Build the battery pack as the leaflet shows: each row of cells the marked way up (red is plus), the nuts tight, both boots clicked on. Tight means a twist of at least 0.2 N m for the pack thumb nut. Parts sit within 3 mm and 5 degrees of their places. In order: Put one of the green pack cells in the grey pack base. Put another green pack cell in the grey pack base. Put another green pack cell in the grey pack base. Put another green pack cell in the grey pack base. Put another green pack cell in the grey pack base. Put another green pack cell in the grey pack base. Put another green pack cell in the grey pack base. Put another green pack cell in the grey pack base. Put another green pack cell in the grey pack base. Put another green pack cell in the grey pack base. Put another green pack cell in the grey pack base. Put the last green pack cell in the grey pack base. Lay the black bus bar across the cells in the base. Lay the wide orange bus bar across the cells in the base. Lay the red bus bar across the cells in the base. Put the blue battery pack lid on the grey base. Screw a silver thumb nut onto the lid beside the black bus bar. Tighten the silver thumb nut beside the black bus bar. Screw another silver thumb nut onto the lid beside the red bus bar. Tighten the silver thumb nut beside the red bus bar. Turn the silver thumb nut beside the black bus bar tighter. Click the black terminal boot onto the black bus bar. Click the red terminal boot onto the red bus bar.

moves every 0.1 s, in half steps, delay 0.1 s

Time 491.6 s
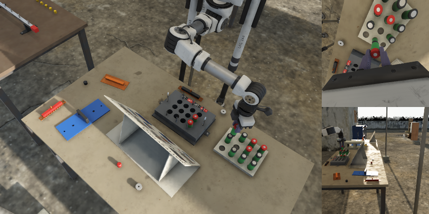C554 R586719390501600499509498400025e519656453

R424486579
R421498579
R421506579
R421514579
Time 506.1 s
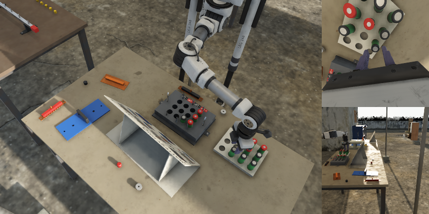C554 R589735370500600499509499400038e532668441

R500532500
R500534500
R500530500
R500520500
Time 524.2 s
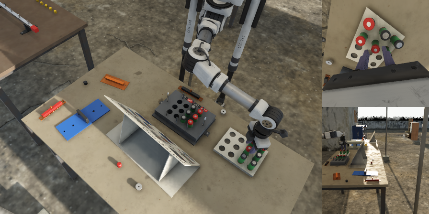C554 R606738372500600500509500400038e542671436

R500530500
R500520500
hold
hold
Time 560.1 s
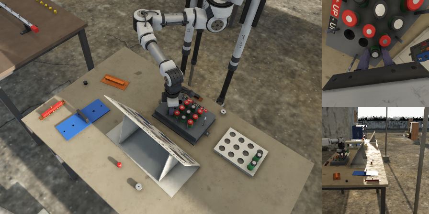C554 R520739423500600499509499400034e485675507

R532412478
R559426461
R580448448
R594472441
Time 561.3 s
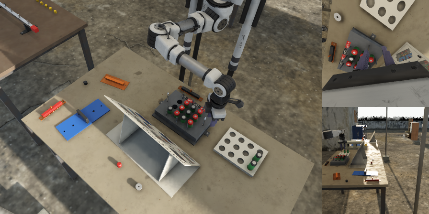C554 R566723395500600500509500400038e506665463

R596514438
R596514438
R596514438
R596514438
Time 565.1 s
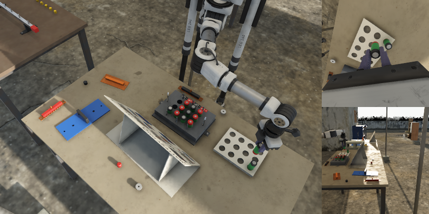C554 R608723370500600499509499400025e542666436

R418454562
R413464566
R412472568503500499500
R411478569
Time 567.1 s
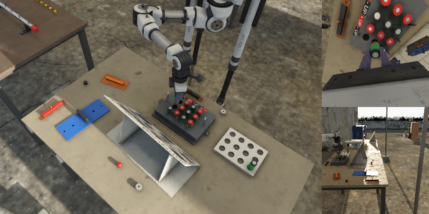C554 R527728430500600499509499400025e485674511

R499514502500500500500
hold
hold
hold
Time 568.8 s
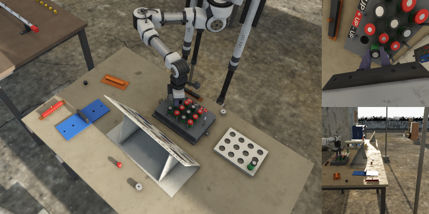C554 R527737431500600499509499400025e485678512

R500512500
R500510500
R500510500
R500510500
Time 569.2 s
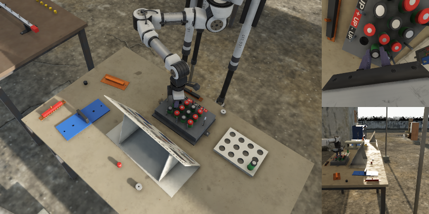C554 R527739431500600499509499400025e485679512

R500510500
R500510500
R500512500500500500514
R500508500500500500509
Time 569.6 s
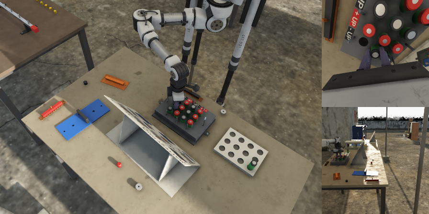C554 R527742431500600499509499400025e485680512

hold
R500500500
hold
hold
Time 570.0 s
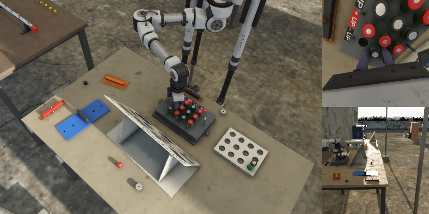C554 R527742431500600499509499400034e485680512

hold
hold
R500474500
R501446498500500500504
R514422487
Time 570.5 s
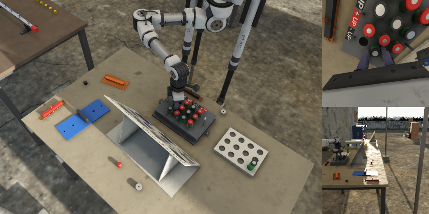C554 R527739431500600499509499400034e485680512

R529414472
R550426452
R566448436e521476403
R578472425
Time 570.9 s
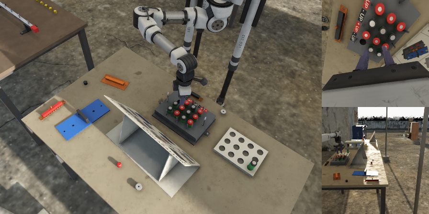C554 R534724424500600499509499400038e486671504

R583486422
R583500422
R585506420
R585510420
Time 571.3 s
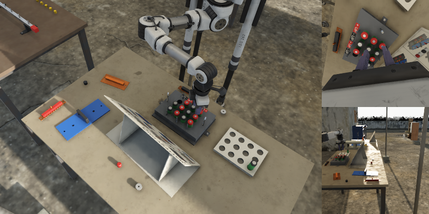C554 R553721406500600500509500400038e496668477

R583512422
R582514420
R582516420
R582516420499500502500
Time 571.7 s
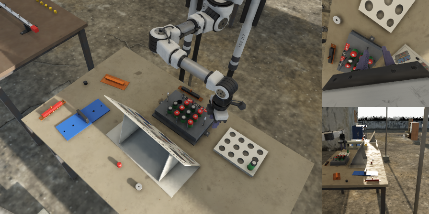C554 R570724390500600500509500400038e509669458

R582514420
R583514422
R583516422
R582514420
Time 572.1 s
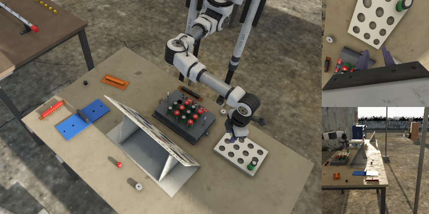C554 R585727377500600500509500400038e522670446

R580514419
R580516419
R576522426
R556530447
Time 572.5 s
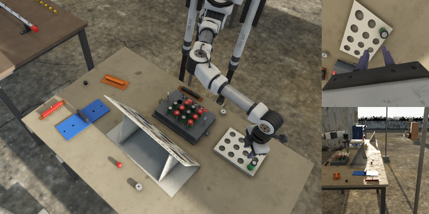C554 R604730359500600501509501400038e550673432

R532536468
R510526485
R502510494
hold
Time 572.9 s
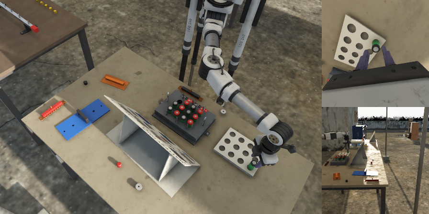C554 R608735355500600500509500400038e558676431

hold
R498510499
R498520499
R497530501
R500532500
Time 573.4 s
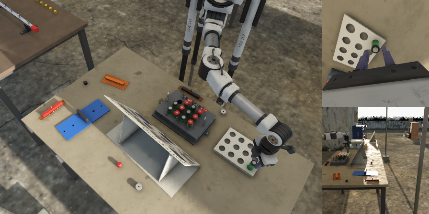C554 R608737355500600500509500400038e558677431

R500528500
R500522500
hold
hold
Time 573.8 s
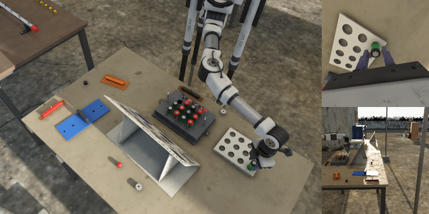C554 R608743355500600500509500400038e558679431

hold
R500500500500500500462
hold
hold
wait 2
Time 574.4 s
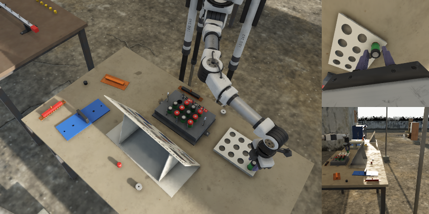C554 R608743355500600500509500400026e558680431

hold
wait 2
R500474500
R494446501
R481416504
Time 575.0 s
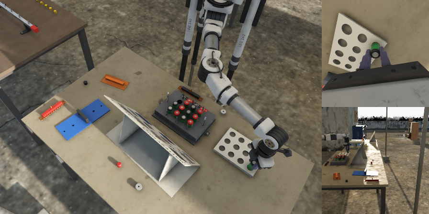C554 R608740355500600500509500400025e557677431

R463406508
R445410523
R433424541500500500500
R426442561e402474539
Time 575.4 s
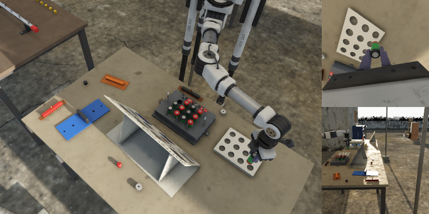C554 R599723358500600499509499400025e546668434

R426456572
R425470580
R425476584
R427482588
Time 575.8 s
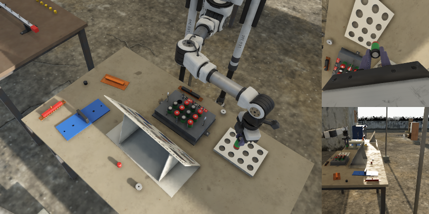C554 R586715370500600499509499400025e530665442

R429488589
R430490590
R429494592
R431496593
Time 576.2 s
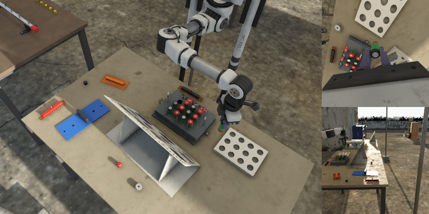C554 R570712390500600499509499400025e508663461

R432498591e431512589
R433500593e440512590
R432504591
R432508591
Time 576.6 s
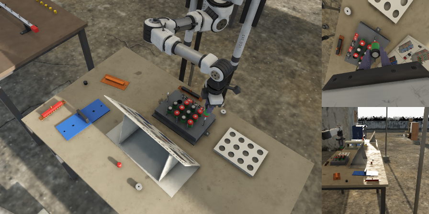C554 R555711409499600499509499400025e495664480

R433514593
R435524591501500498500
R438534586
R444552578
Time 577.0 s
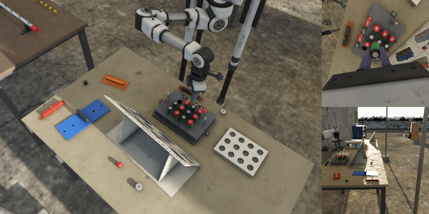C554 R542715427500600498509499400025e487669502

R453568565503500499500
R470572543
R486560520
R495536507
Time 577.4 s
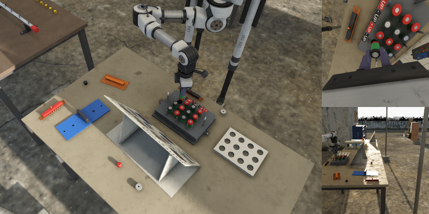C554 R533728438500600500509500400025e485676515

hold
R500500500
hold
hold
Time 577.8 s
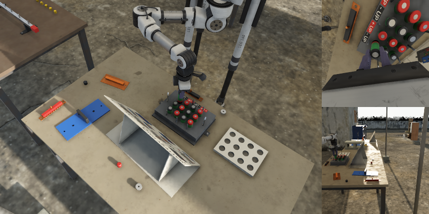C554 R533731438500600500509500400025e485677515

R500502500
R500506500
R500510500
R500512500
R500512500
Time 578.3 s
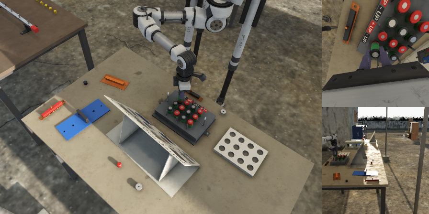C554 R533732438500600500509500400025e485678515

R500512500
R500510500
R500510500
R500510500
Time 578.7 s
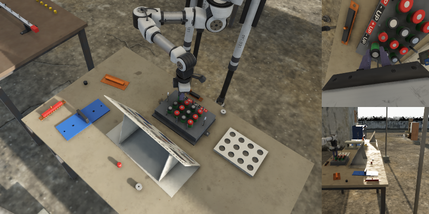C554 R533735438500600500509500400025e485679515

R500512500
R500512500
R500510500
R500510500
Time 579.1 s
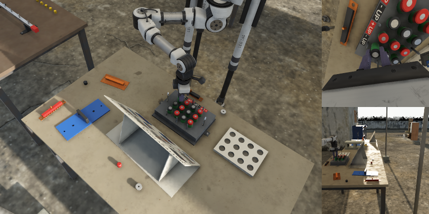C554 R533737438500600500509500400025e485680515

R500510500
R500510500
R500510500e501514498
R500510500
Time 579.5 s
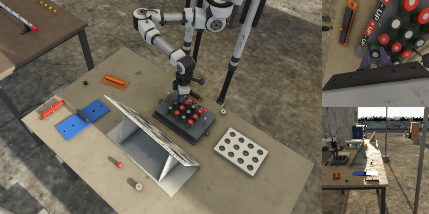C554 R533739438500600500509500400025e485681515

R500510500
R500510500
R500512500500500500514
R500508500500500500509
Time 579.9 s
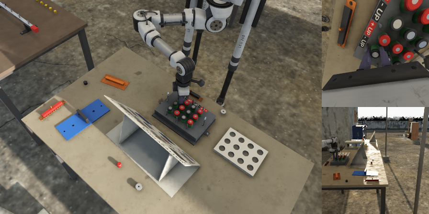C554 R533742438500600500509500400025e485683515

hold
hold
hold
hold
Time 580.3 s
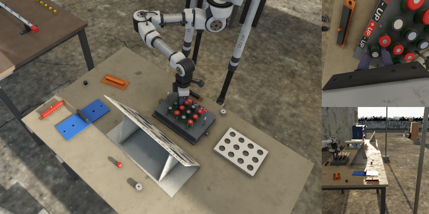C554 R533742438500600500509500400035e485684515

hold
hold
R500474500
R500446500
R500416500
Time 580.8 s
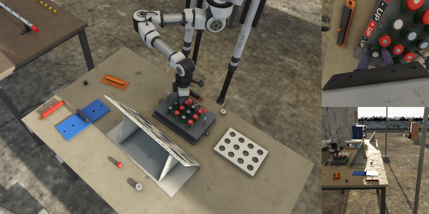C554 R533741438500600500509500400034e485683515

R500404500
R498410499
R498430499
R500462500
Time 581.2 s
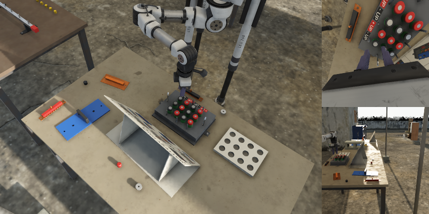C554 R533722438500600499509499400034e485672515

hold
R500500500
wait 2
B500499500
B500496500
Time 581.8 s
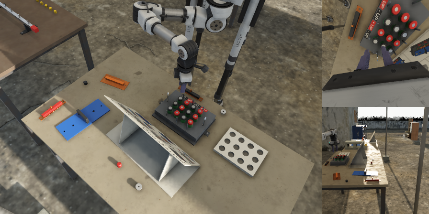C554 R533718439500600500509500400034e485671515

B500491500
R500500500 B500486500
B500481500
B499476499
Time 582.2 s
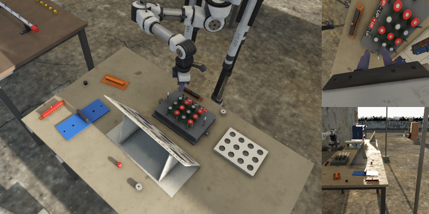C554 R530718440500600500509500400034e482671516

B499472499
B499468500
B500465500
B500462500
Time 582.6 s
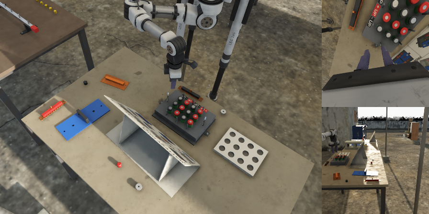C554 R521718445500600500509500400034e473671521

B500459499
B499457500
B499455500
B499454500
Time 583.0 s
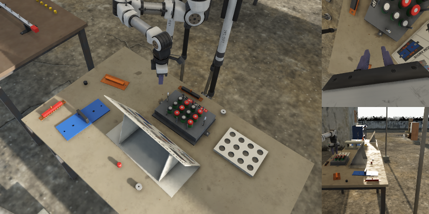C554 R506718452500600500509500400034e458671528

B500453499
B500453499
B500454499
B499455500
